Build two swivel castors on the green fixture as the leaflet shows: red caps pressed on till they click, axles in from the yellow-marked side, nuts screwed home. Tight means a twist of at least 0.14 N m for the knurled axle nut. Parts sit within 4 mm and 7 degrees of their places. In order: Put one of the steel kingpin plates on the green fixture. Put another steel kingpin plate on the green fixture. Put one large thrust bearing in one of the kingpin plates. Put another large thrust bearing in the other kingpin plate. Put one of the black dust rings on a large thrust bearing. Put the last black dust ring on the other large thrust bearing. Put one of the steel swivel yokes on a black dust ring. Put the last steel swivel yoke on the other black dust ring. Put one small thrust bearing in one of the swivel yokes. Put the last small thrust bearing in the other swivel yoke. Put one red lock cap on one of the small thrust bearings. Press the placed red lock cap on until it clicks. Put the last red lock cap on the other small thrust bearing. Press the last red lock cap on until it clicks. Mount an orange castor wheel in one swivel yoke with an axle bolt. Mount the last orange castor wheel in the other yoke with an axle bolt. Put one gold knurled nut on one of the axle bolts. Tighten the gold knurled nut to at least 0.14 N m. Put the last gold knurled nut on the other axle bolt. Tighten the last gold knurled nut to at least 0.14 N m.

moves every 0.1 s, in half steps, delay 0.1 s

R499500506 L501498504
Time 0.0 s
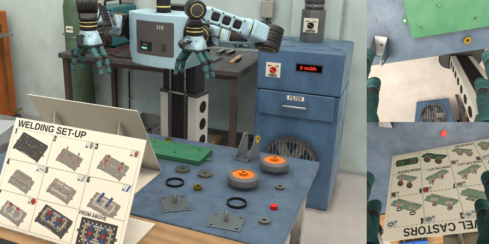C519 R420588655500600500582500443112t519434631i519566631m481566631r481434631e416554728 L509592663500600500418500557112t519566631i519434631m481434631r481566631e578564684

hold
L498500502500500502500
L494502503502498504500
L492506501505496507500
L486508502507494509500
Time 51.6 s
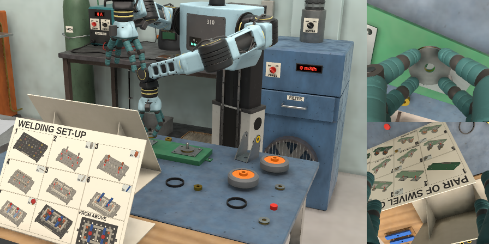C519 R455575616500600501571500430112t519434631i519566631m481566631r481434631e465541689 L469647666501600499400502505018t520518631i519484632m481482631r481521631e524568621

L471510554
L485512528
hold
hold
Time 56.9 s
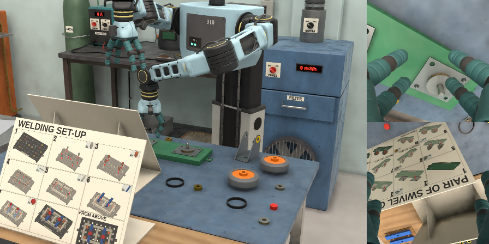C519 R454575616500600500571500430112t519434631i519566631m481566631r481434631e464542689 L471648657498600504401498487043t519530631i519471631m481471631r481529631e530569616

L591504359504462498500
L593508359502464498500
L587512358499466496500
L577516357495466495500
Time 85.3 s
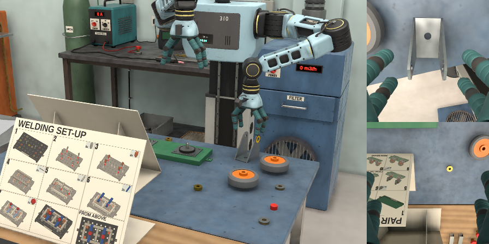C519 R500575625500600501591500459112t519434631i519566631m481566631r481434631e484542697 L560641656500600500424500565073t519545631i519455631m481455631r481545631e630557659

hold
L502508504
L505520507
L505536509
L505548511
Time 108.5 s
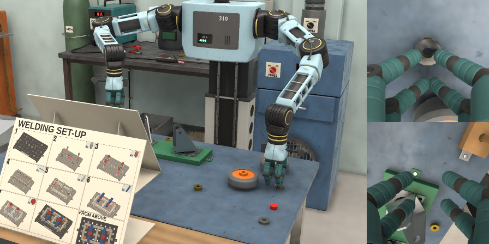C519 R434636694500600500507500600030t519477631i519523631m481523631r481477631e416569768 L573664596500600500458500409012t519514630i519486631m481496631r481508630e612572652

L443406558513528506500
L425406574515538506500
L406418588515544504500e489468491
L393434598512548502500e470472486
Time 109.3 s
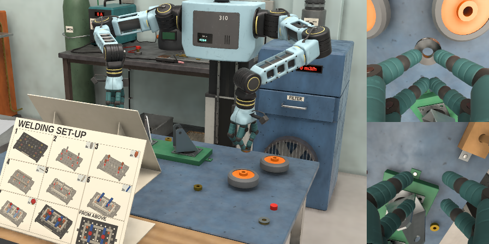C519 R434636695500600500507500600030t519477631i519523631m481523631r481477631e416569768 L546640620499599511425506434012t519514630i519486631m481496631r481508630e611562650

L382472620496550499500
L384472619494548499500
L388476619492548501500e403490494
L390480619491546505500e399492501
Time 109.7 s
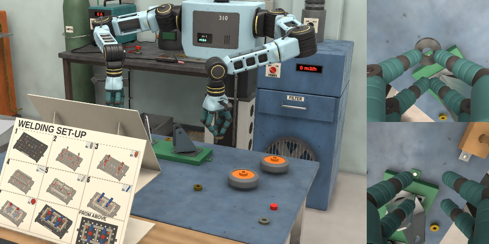C519 R434636695500600500507500600030t519477631i519523631m481523631r481477631e416569768 L526636639504600508410507458012t519514630i519486631m481496631r481508630e597561647

L401486609491542507500e406494506
L417492593491536509500e422496508
Re498500498 L442502568493526509500
L465508543497516506500
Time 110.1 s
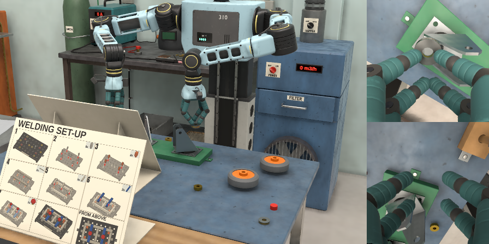C519 R434636695500600500507500600030t519477631i519523631m481523631r481477631e416569768 L508633657503600501402503481012t519514630i519486631m481496631r481508630e581560647

L483508522499508504500
L495508509500504502500
hold
hold
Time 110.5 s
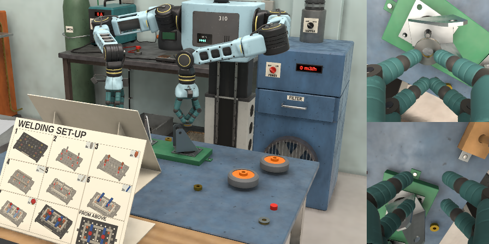C519 R434636695500600500507500600030t519477631i519523631m481523631r481477631e416568768 L503635663500600500401500489012t519514630i519486631m481496631r481508630e576560648

hold
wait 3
L506498499
hold
hold
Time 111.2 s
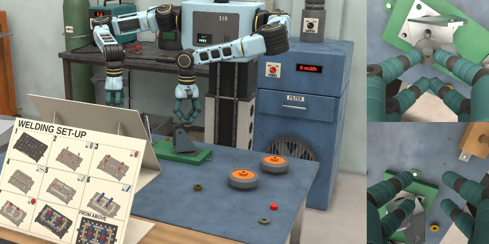C519 R434636695500600500507500600030t519477631i519523631m481523631r481477631e416568768 L503635663500600500401500489012t519514630i519486631m481496631r481508630e576560648

hold
hold
L502510502
L502524502
L502544502
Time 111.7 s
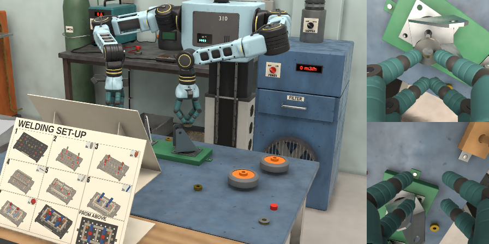C519 R434636695500600500507500600030t519477631i519523631m481523631r481477631e416568768 L504635662500600500401500489012t519514630i519486631m481496631r481508630e576560648

L502560502
L502568502
L504566501
L504550501
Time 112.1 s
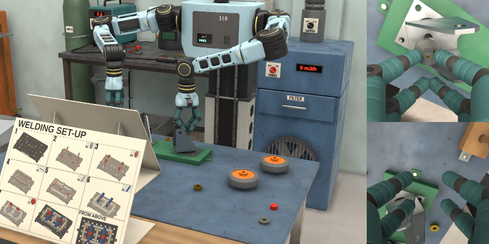C519 R434636695500600500507500600030t519477631i519523631m481523631r481477631e416568768 L504644662501600500401501489012t519514630i519486631m481496631r481508630e575565649

L504536501
L502526502
L502522502
L502524502
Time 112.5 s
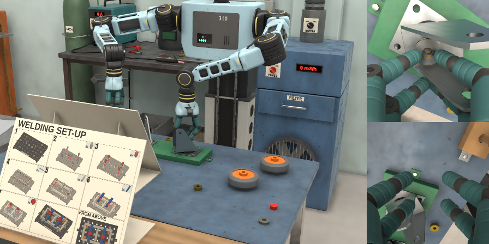C519 R434636695500600500507500600030t519477631i519523631m481523631r481477631e416568768 L504652662500600500401500489012t519514630i519486631m481496631r481508630e574569650

L502524502
L502520500
L502514500
L502508502
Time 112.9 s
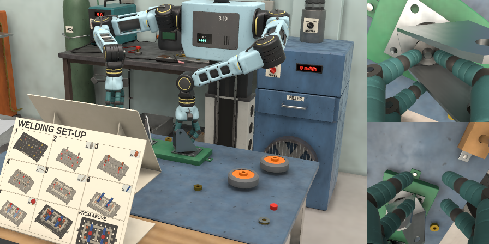C519 R434636695500600500507500600030t519477631i519523631m481523631r481477631e416568768 L504656662500600500401500489012t519514630i519486631m481496631r481508630e573571650

hold
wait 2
L502500500
hold
hold
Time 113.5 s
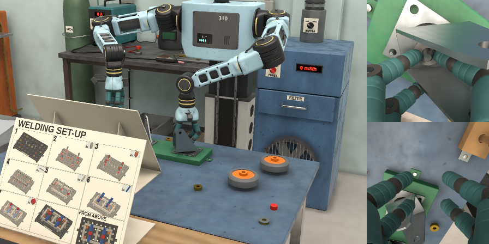C519 R434636695500600500507500600030t519477631i519523631m481523631r481477631e416568768 L504656662500600499401500489012t519514630i519486631m481496631r481508630e573571651

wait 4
Lm500508496r500492496
Lt500495499i500507497m500507496r500493497
Lt500498499i500504498m500500498r500499498
Lt500503500i500498500m500489500r500508500
Lt500506501i500494501m500483501r500513501
Lt500507501
Lt500506501i500493501
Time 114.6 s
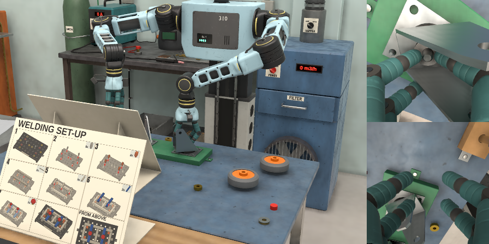C519 R434636695500600500507500600030t519477631i519523631m481523631r481477631e416568768 L504657662500600500401500489014t519516630i519485630m481489631r481513630e573571651

Lt500503500i500493501m500495500
Lt500501500m500497500
Lt500499500i500499500r500500499
L504500501t500499500i500501500r500499500
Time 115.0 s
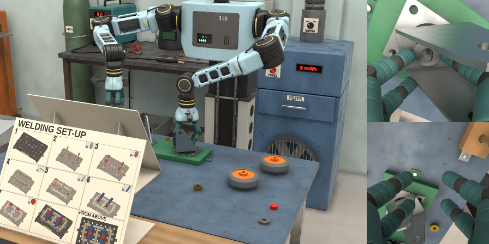C519 R434636695500600500507500600030t519477631i519523631m481523631r481477631e416568768 L504657662500600500401500489027t519521631i519478631m481479631r481521631e573571651

Li500502500
hold
L502500502m500501500
hold
L502498502r500501500
L502492502
L502482502
L502464502
